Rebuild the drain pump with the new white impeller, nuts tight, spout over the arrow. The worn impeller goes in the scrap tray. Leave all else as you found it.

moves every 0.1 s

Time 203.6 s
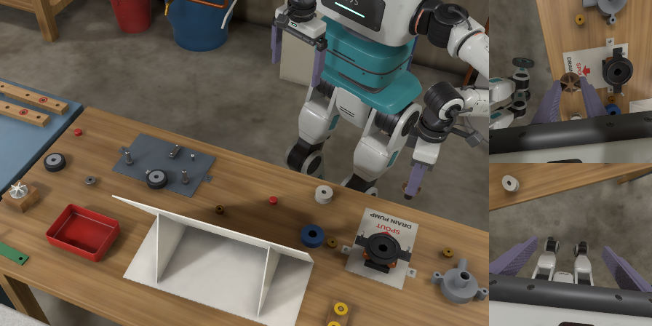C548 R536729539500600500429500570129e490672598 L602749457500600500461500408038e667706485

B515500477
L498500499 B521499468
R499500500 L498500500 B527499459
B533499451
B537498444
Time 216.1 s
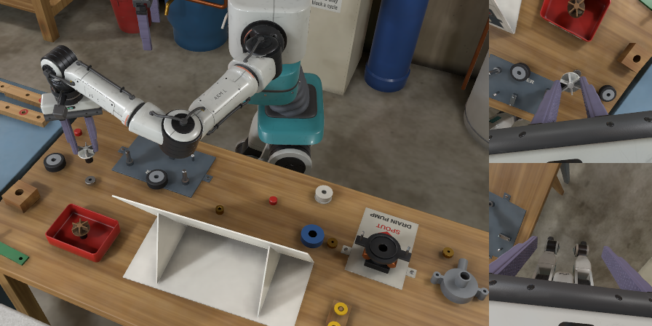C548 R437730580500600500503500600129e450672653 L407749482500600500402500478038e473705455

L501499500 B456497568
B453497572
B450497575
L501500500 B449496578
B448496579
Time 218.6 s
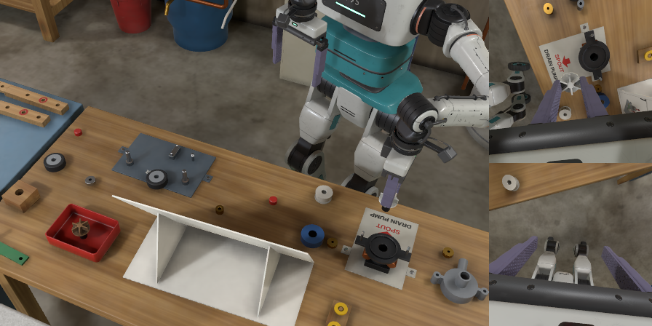C548 R536729539500600500429500570129e491672599 L587748448500600500450500414038e650704479

L499502457
L499512463
L500522474
L500526487
L500523496
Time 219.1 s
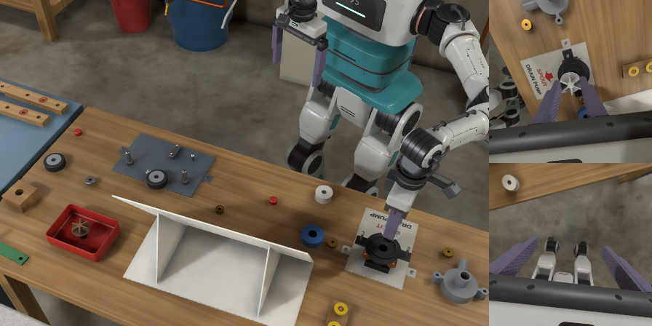C548 R536730539500600500429500570129e491672599 L586754430500600501450501414038e641706478

L500513499
hold
hold
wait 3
L499500500
hold
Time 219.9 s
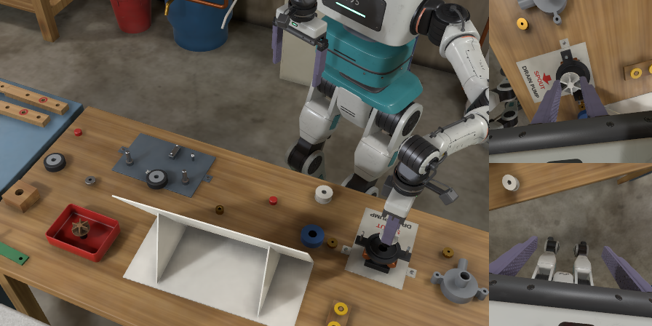C548 R536730539500600500429500570129e491672599 L586759430500600500450500414038e641707479

hold
hold
L498504499
L495508498
L496512499
L498514500
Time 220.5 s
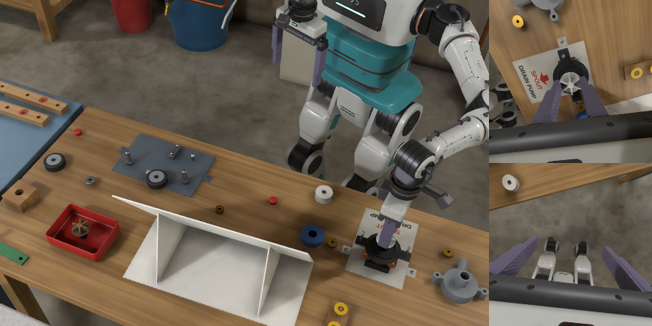C548 R536730539500600500429500570129e491672599 L585762429500600500450500414038e640708478

L500515500
L500514500
L500511500
L500507500
L500503500
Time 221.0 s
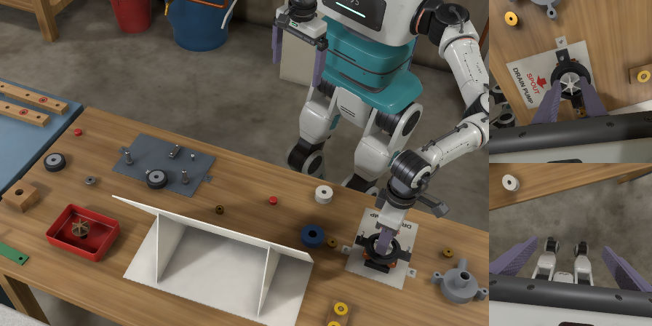C548 R536730539500600500429500570129e491672599 L585769429500600500450500414038e640711479

hold
hold
hold
L500501500500500500536
hold
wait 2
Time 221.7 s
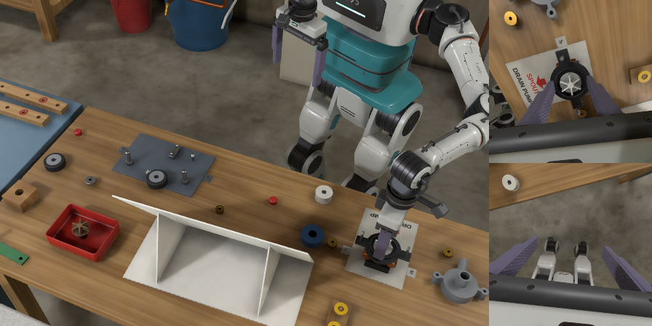C548 R536730539500600500429500570129e491672599 L585770429500600500450500414063e640711479

hold
hold
L500498500
L500490500
L499482500500499500500
L493480503500498500500
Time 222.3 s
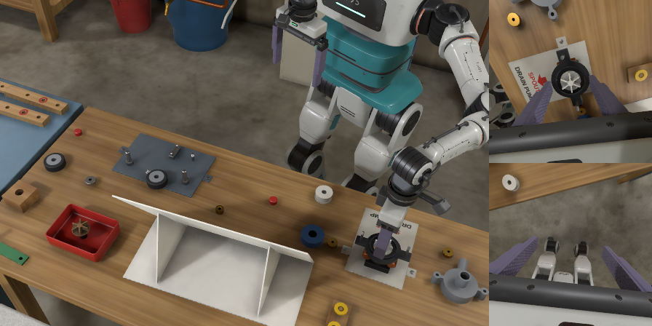C548 R536729539500600500429500570129e491672599 L584765429500600500450500413074e640710479

L484483507500497500500e490491499
L469490512500497500500e479494499
L456497518500497500500e470498500
L451500520500497500500
L451500520500497500500
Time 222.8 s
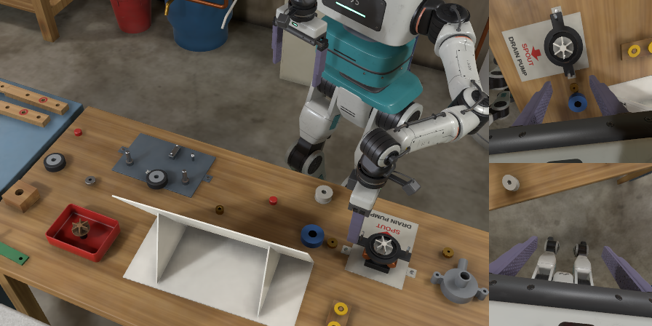C548 R536729539500600500429500570129e491672599 L566761437500600500455500411074e627707479

L454503519500497500500
L459508517500497500500
L468522513500497500500
L478535508
L489535504500498500500
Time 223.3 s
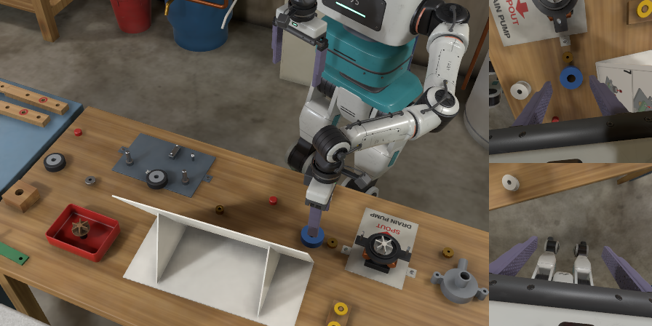C548 R536730539500600500429500570129e491672599 L546770445501600500460500408074e610711483

L496526502
L500513500
hold
L500500499
hold
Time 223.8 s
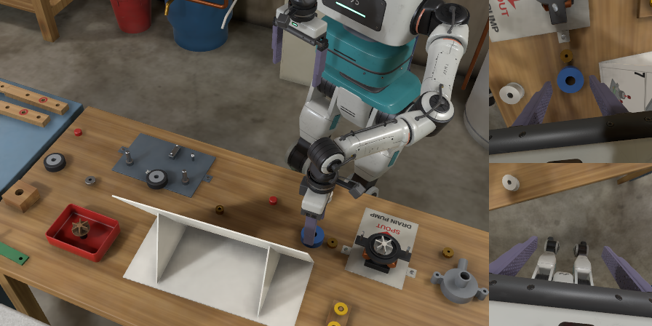C548 R536729539500600500429500570129e491672599 L545777446501600500461500408074e610714483

L500501500
L500505501
L500510501
L500513500
L500513500
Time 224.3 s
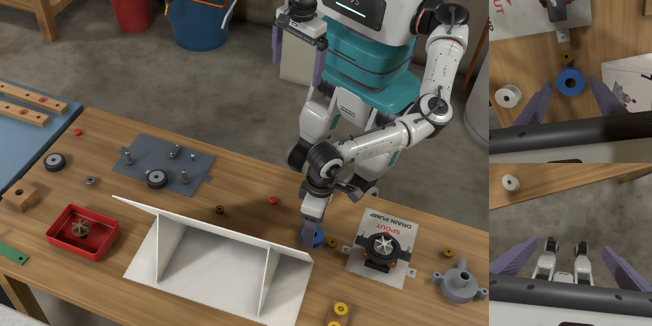C548 R536730539500600500429500570129e491672599 L545782446501600500461500408074e610716484

L500511500
L500508500
L500505500e502499500
hold
hold
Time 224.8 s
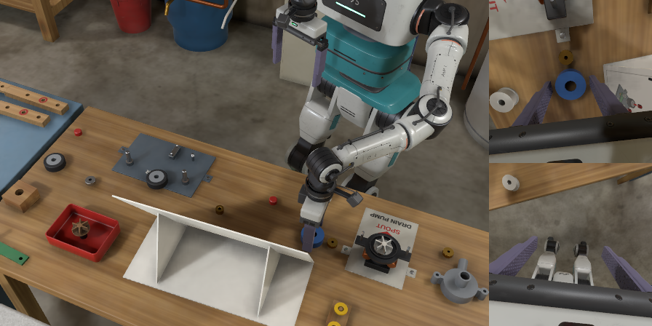C548 R536730539500600500429500570129e491672599 L545785446501600500461500408074e610717484

hold
L500499500500500500460
L500499500500500500460
L500500500500500500460
L500500500500500500460
L500500500500500500490
L500500500500500500490
L500499500500500500490
L500492500
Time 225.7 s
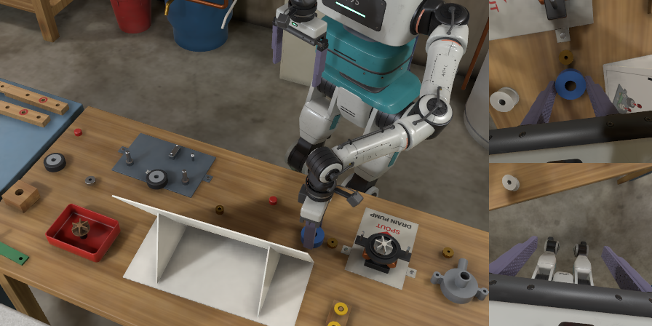C548 R536730539500600500429500570129e491672599 L545784446501600500461500408057e610717484

L500481500
L501468500
L504458499
L510454496
L518458493500500500500
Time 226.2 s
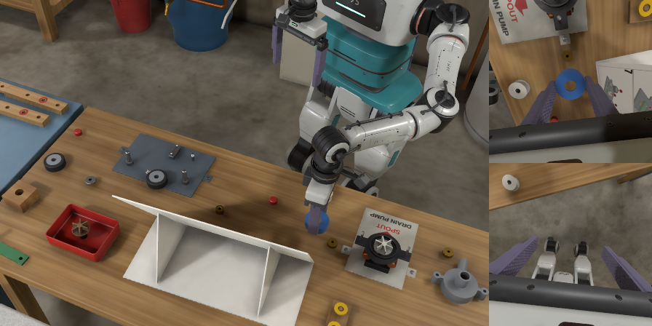C548 R536730539500600500429500570129e491672599 L546768445500600500461500408057e612709482

L528470488
L536483485
L541493483e534494494
L544498482e534496495
L545500481
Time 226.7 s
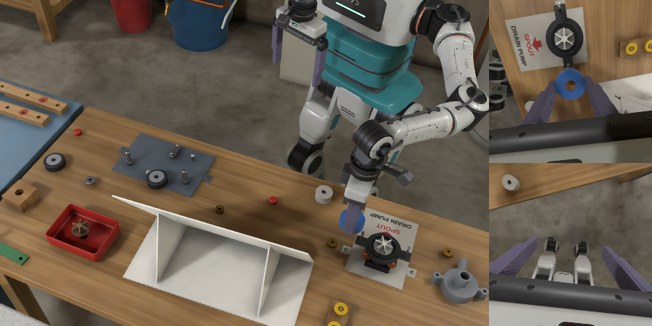C548 R536730539500600500429500570129e491673599 L567757437500600500461500408057e628705478

L544501482
L536505486
L525510490
L514515494
L506516497
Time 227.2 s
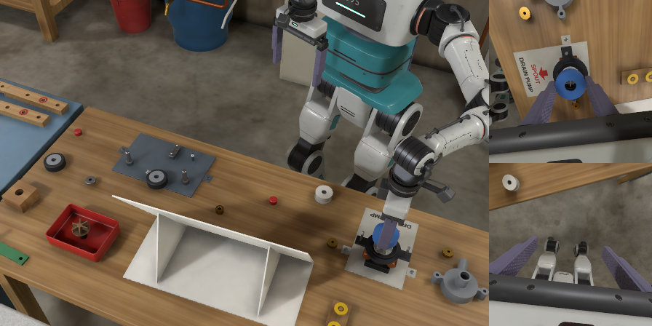C548 R536729539500600500429500570129e491673599 L584761430500600500461500408057e640707478

L502511499
hold
hold
hold
L499507500
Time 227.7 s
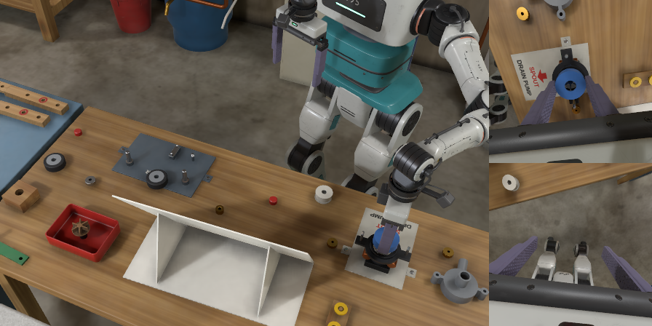C548 R536729539500600500429500570129e491673599 L585764429500600500461500408057e640709479

L499513501
L500514501
L500510500
L500505500
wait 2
L500501500500500500515
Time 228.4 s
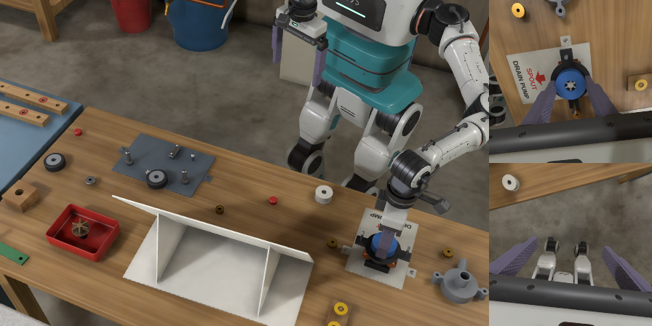C548 R536729539500600500429500570129e491673599 L585769429500600500461500408057e640711479

hold
hold
hold
L500495500500498500500
L500486500500493500500
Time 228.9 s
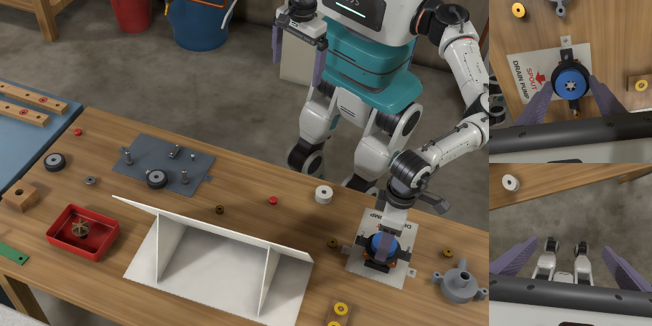C548 R536730539500600500429500570129e491673599 L585769429500600500462500407072e640711479

L501475499500486500500
L504465498500478500500
L512465495500472500500
L523477491500469500500
L535489486500469500500e517492501
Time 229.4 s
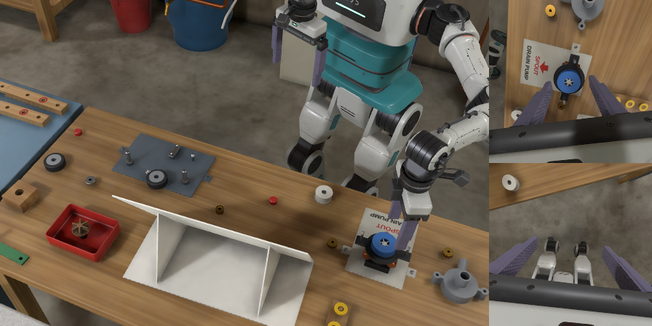C548 R536729539500600500429500570129e491673599 L588754428500600500499500400072e641705478

L542497483500469500500
L546500481500469500500
L547501481500469500500
L546502481500469500500
L545506482500469499500
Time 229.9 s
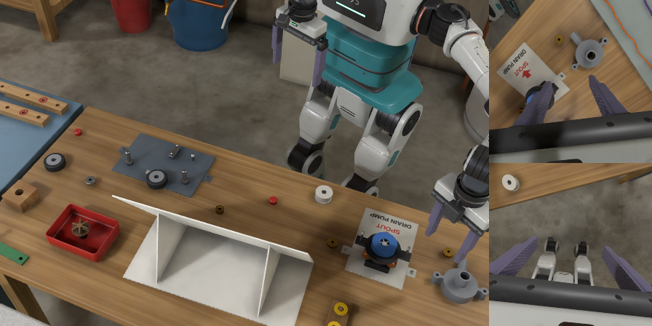C548 R536730539500600500429500570129e491672599 L615753417500600500561501421072e651704480

L538516485500470499500
L527530489500471500500
L517534493499475500500
L508528496499483499500
L502517499500491500500
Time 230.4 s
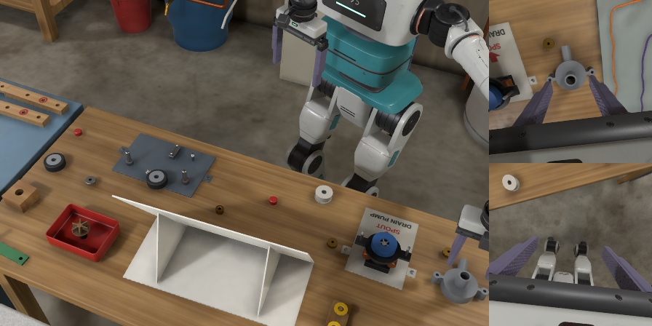C548 R536729539500600500429500570129e491672599 L629767411500600500591500459072e655708481

L499506500500497500500
hold
hold
L500500500
L499504500500500500474
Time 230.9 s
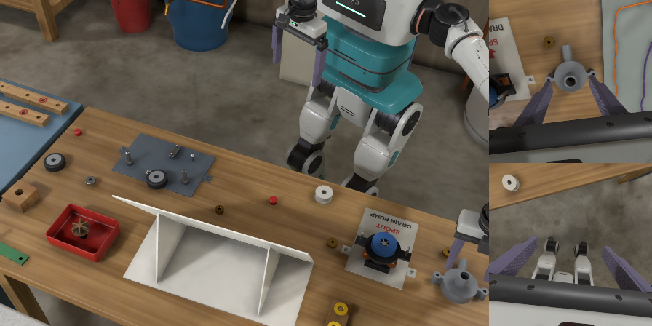C548 R536729539500600500429500570129e491672599 L629768411500600500593500462072e655709481

L499511499500501500500
L499516498
L500518499
L500517500
L500513500
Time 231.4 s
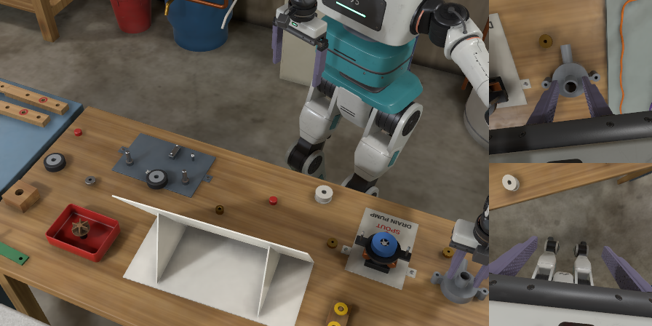C548 R536729539500600500429500570129e491672599 L628777411500600500592500461046e654712481

L500507500
L500503500
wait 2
L500500500500500500460
L500500500500500500460
L500500500500500500460
hold
